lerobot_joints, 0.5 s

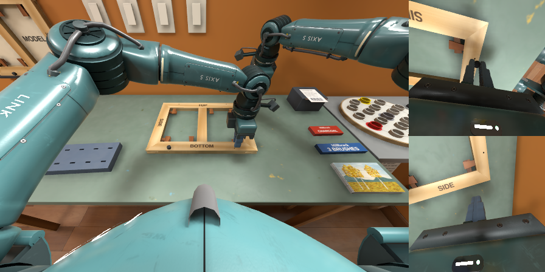R joints 109 27 -112 65 -77 75 -54, 629 -198 936, 24 0 -97, 97 0 24, 0. L joints 105 -7 -107 78 -70 75 -10, 412 -112 862, -1 -1 -100, -100 1 1, 12. Torso joints 290. Base. Head 0 47. Camera 109 0 1217, 68 0 -73, 0 -100 0
{"right_j1.pos": 109.4, "right_j2.pos": 26.8, "right_j3.pos": -111.9, "right_j4.pos": 65.5, "right_j5.pos": -77.3, "right_j6.pos": 74.7, "right_j7.pos": -54.1, "right_grip.pos": 0, "left_j1.pos": 105.2, "left_j2.pos": -6.8, "left_j3.pos": -107.0, "left_j4.pos": 78.3, "left_j5.pos": -70.1, "left_j6.pos": 75.2, "left_j7.pos": -10.5, "left_grip.pos": 11, "t1.pos": 289.5, "forward.pos": 0.0, "left.pos": 0.0, "turn_left.pos": 0.0, "pan.pos": 0.0, "tilt.pos": 47.1}

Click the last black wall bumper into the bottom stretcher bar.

{"right_j1.pos": 109.4, "right_j2.pos": 26.8, "right_j3.pos": -111.9, "right_j4.pos": 65.4, "right_j5.pos": -77.3, "right_j6.pos": 74.7, "right_j7.pos": -54.1, "right_grip.pos": 0, "left_j1.pos": 105.0, "left_j2.pos": -6.7, "left_j3.pos": -107.2, "left_j4.pos": 78.2, "left_j5.pos": -70.4, "left_j6.pos": 74.9, "left_j7.pos": -10.6, "left_grip.pos": 0, "t1.pos": 289.6, "forward.pos": 0.1, "left.pos": 0.1, "turn_left.pos": 0.0, "pan.pos": 0.0, "tilt.pos": 47.0}
